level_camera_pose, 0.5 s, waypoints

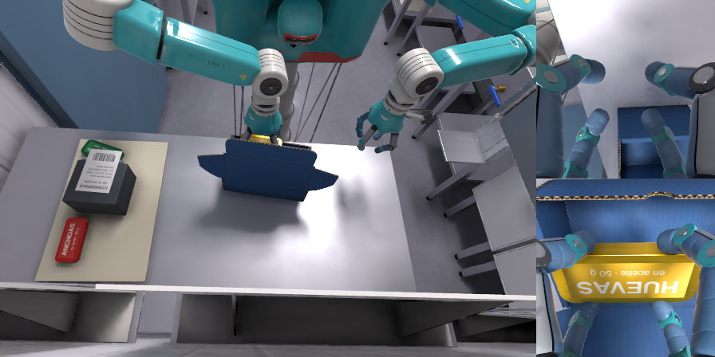R 33 632 415, -1 100 -8, 61 -5 -79, 62, tips 0 -38 123, 38 0 123, 0 38 123, -38 0 123. L 309 613 423, -7 99 -8, 63 -2 -78, 44, tips 0 28 123, 29 0 123, 0 -29 123, -28 0 123. Base. Camera 1649, 7 89 45, 100 -8 0
R508658354499600492561495421062t500500500i500500500m500500500r500500500 L577653356493599492563498422044t500500500i500500500m500500500r500500500 B500500500

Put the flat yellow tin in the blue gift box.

R516659350499600491560493420047t500527490i461500483m500462483r539500483 L577653356494599492563498422044i501500501 B501500500
